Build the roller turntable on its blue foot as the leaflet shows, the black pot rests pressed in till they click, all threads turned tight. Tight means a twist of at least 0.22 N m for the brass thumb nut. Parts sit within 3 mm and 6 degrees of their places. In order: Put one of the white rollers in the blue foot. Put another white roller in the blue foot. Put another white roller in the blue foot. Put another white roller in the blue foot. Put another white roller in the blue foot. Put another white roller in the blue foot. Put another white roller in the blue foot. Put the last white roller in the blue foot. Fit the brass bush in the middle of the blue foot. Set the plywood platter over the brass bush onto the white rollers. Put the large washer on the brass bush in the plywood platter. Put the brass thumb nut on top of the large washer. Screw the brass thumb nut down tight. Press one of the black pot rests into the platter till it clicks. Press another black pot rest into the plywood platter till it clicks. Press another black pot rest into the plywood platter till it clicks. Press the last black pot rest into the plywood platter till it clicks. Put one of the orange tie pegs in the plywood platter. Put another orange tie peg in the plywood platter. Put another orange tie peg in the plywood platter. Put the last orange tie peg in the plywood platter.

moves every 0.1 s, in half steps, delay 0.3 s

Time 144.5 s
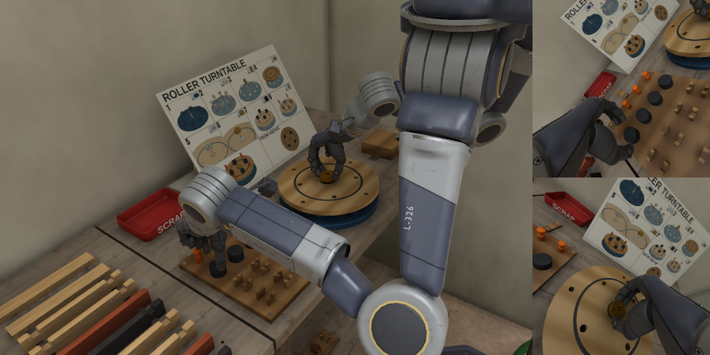C532 R523634463500600499446500584025t515528624i524567625m506567625r490542556l478542551e603613474 L463638406500600500542500409042t515481625i524425625m507424625r490460566l479461560e530605334

R501496502500526500500e483504459
R501498502499522498500e494514431
R501498502499522498500e498514422
R501498502502522499500e496508429
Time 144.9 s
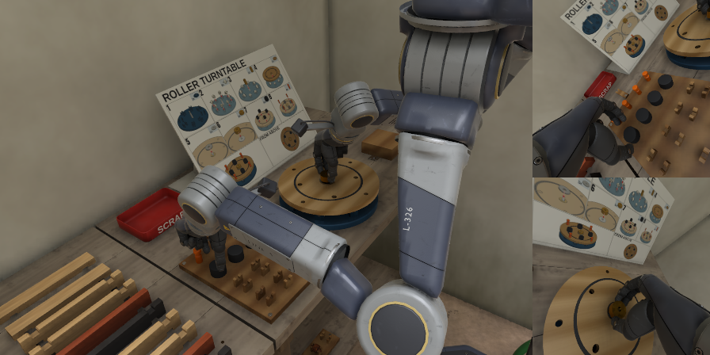C532 R523634463499600500480500598025t514528624i524567625m506567625r490542556l478542551e594611472 L463638406500600500542500409042t515481625i524425625m507424625r490460566l479461560e530605334

R502498501502522499500e491502436
R502498501499522498500e489498441
R502498501499522498500e488494445
R502498501500528500500t502515496i499494499m500494498e485488442
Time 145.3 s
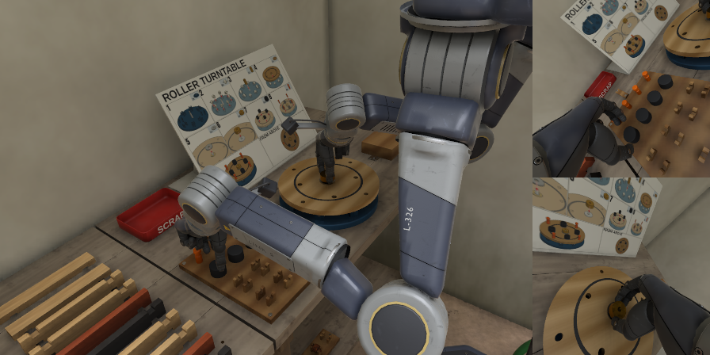C532 R523634463499600500497500600025t514527624i524567625m506567625r490542556l478542551e594614457 L463638406500600500542500409042t515481625i524425625m507424625r490460566l479461560e530605334

R501498502500538500500t500502500i500499500m500499500e475480430
R502498501500542500500t500499500i500502500m500502500e470474425
R503500497499530498500t501499500i500504500m500503500
Rt502499499i500505500m500505500e488490478
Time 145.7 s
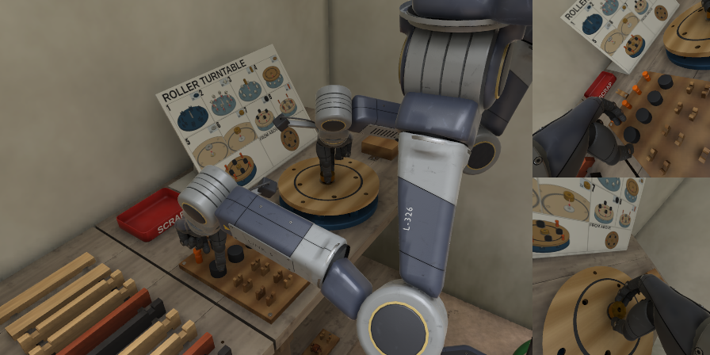C532 R523634464499600500517500599026t514526624i524566625m506567625r490542556l478542551e591613445 L463638406500600500542500409042t515481625i524425625m507424625r490460566l479461560e530605334

Rt501498499
R501500498t501499499m500502500
hold
Rt501499500r500499502l500499501
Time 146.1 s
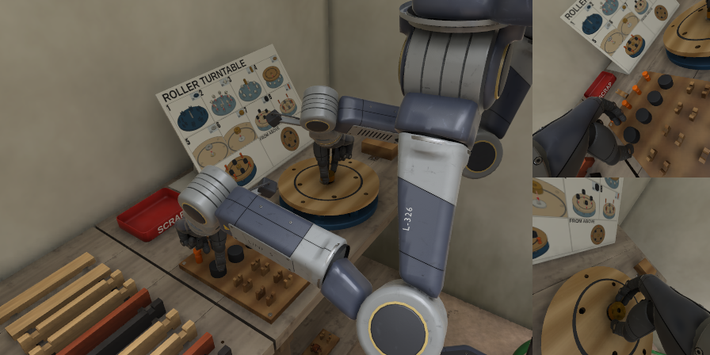C532 R523634464500600500534500594034t514522624i524571625m506571625r490542556l478542551e587609434 L463638406500600500542500409042t515481625i524425625m507424625r490460566l479461560e530605334

Rt501499501i500501500r500499504l500499504
R503500497m500501500l500499503
R503500497r500499506l501499505
hold
Rr500500504l500500503
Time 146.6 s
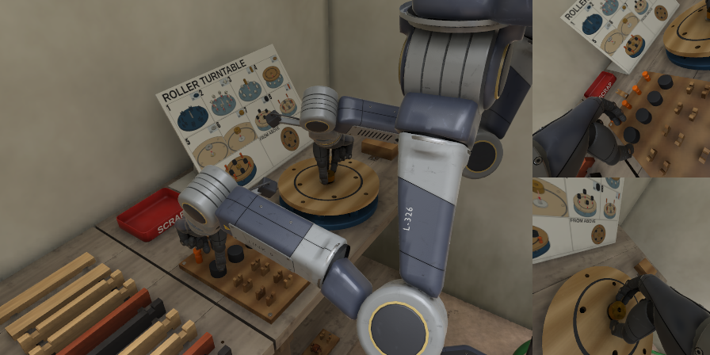C532 R523634464500600500534500594036t514521624i524572625m506572625r490541559l478541553e587609434 L463638406500600500542500409042t515481625i524425625m507424625r490460566l479461560e530605334

Rr500500502l500500502
R502498499500490500500r500500502
R502498499500466500500e526510495
R504498499500440500500l501500501
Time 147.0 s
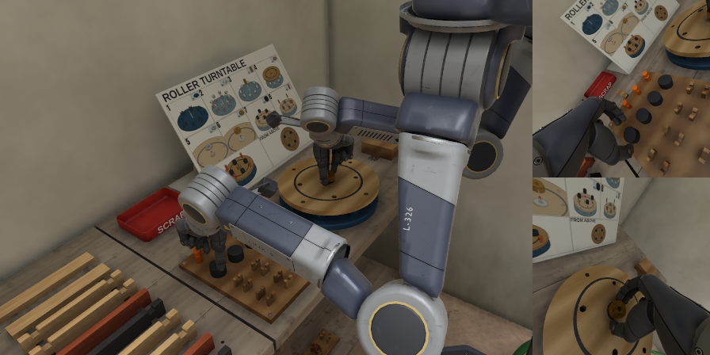C532 R523634463500600500534500594037t515521624i524572625m506573625r490540565l478540558e587609434 L463638406500600500542500409042t515481625i524425625m507424625r490460566l479461560e530605334

R504500501500414500500
R504500501500396500500l501499501
R504498501500392500500
R504500501498392501500
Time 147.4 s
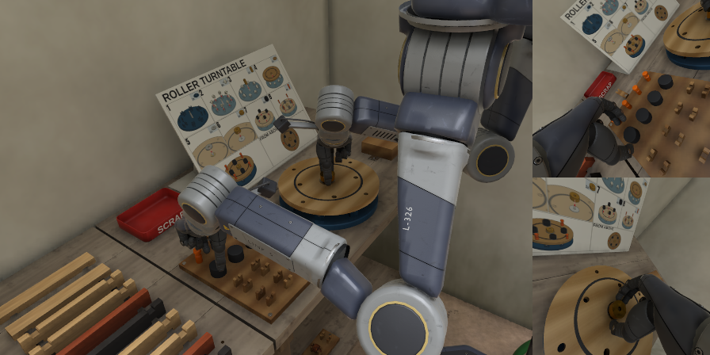C532 R523634463500600500501500600037t515521624i524572625m506573625r490540566l479540559e593612434 L463638406500600500542500409042t515481625i524425625m507424625r490460566l479461560e530605334

R502500499498390501500
R502498499501392502500
R502498501501396502500
R503500503500400500500
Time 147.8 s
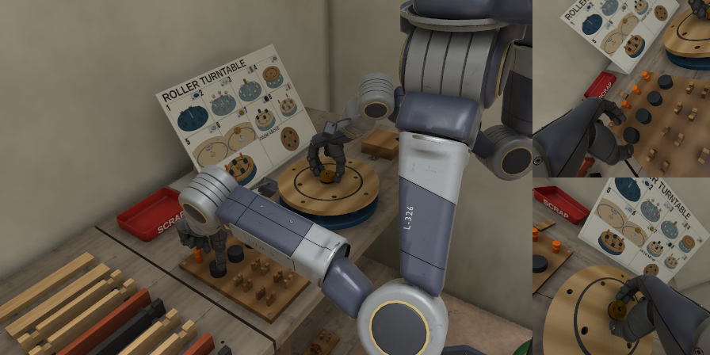C532 R523635463501600500427501568037t515521624i524572625m506573625r490540566l479539560e610618445 L463638406500600500542500409042t515481625i524425625m507424625r490460566l479461560e530605334

R501498504498400501500
R501498502498400501500
R500500500500396500500
R502500499500392500500e409478516
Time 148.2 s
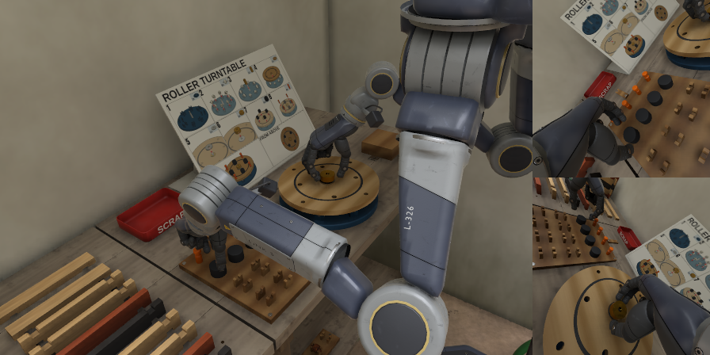C532 R523634464501600501400501496037t515521624i524572625m506573625r490540566l479539560e615619448 L463638406500600500542500409042t515481625i524425625m507424625r490460566l479461560e530605334

R502498501498390501500
R502498501498392501500
R502498501501416502500
R502498499501444502500e472482543
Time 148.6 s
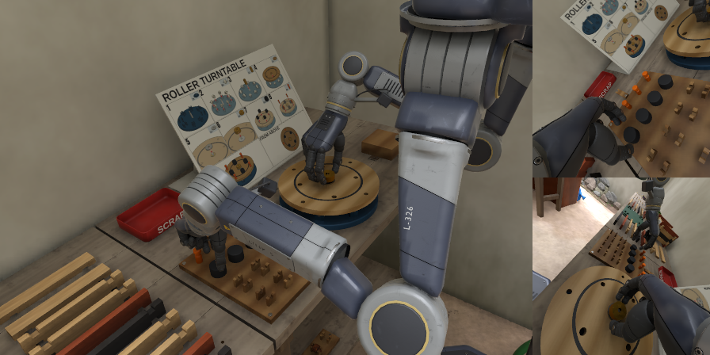C532 R523634464501600500434501425037t515521624i524572625m506573625r490540566l479539560e598616450 L463638406500600500542500409042t515481625i524425625m507424625r490460566l479461560e530605334

R502498499500456500500e493488566
R502500501500460500500e497484575
R502500501500460500500e495480569
R502500499500452500500e486470572
